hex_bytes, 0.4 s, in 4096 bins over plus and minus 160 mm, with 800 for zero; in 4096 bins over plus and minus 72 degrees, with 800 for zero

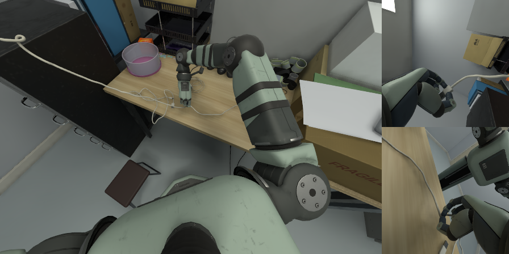R -23 496 395, -12 99 -5, 11 -3 -99, 0, tips 15 33 92, 18 44 92, 5 38 53, -9 36 47. L -443 28 249, -17 61 78, -28 73 -63, 5, tips 15 -26 90, 15 -50 91, 6 -37 54, -8 -36 47. Camera 1283, 0 88 48, 100 0 0

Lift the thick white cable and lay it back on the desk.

7F680181E7F17E97D0FF38008008008008008008008008008008008007F8802805800800800FB1800800800800800800800800800800800800
